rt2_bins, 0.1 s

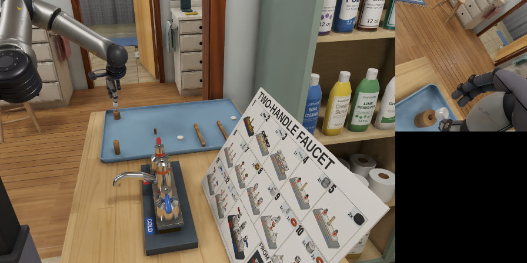R 381 -352 970, 0 0 -100, 97 24 0, 28, tips 13 19 105, 20 60 105, 5 59 105, -8 34 55. Base. Camera -715 -450 1438, 85 -16 -50, -19 -98 -1

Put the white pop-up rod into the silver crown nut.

0 128 128 123 128 128 128 167 128 128 128 128 128 128 128 128 128 128 128 128 128 128 128
